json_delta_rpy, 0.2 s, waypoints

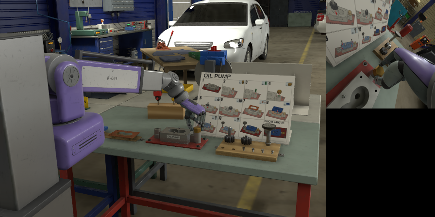R 637 -265 73, 1 0 -100, 12 -99 0, 10, tips 12 26 122, 17 69 123, 7 33 70, -8 28 65, -17 31 56. Base. Camera -775 -639 563, 90 34 -27, 34 -94 -3

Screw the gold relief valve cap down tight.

{"arm": {"position": {"x": -1.9, "y": -0.7, "z": 0.0}, "rotation": {"roll": -0.4, "pitch": 0.4, "yaw": 11.0}, "grip": 0.21, "thumb": {"thumb_x": 2.2, "thumb_y": -7.6, "thumb_z": 0.0}, "index": {"index_x": -0.4, "index_y": 8.2, "index_z": 0.0}, "middle": {"middle_x": 0.0, "middle_y": 0.0, "middle_z": 6.0}, "ring": {"ring_x": -0.9, "ring_y": 1.7, "ring_z": 6.2}, "little": {"little_x": 0.0, "little_y": 0.0, "little_z": 6.0}}, "base": {"forward": -0.7, "left": 0.0, "turn_left": 0.0}}
